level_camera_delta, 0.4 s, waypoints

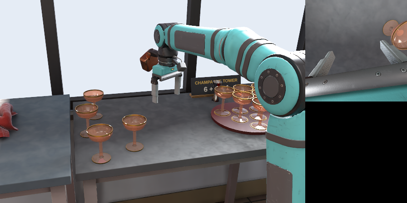R 58 428 1070, 0 100 1, -71 1 -71, 110. Camera 600, 1 39 92, 100 -1 0

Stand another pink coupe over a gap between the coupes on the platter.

R382535413499517501500
